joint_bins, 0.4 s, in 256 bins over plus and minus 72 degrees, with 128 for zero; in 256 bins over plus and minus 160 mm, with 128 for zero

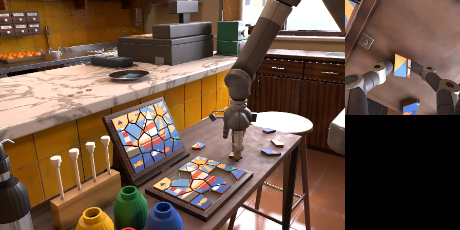R joints -27 28 -9 126 3 30 57, 459 139 23, 0 0 -100, 58 -82 0, 34, tips 0 -31 175, 30 122 159, 0 26 177, -30 121 160. Torso joints 708. Base. Camera -15 1039 517, 62 -71 -33, -76 -65 -3

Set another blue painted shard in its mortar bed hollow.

128 128 128 128 128 128 128 21 128 133 127 128 118 135 128 121 126 128 117 136 128 128 128 128
